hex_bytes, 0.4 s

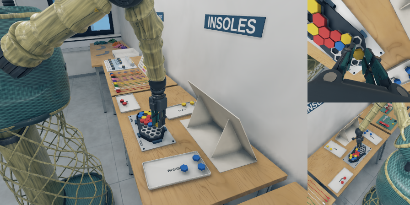R 2 550 806, -1 100 -1, 74 0 -67, 29. Base. Camera 641, -2 47 88, 100 4 0

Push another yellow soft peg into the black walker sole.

80280A89A8018017E3D71800800800
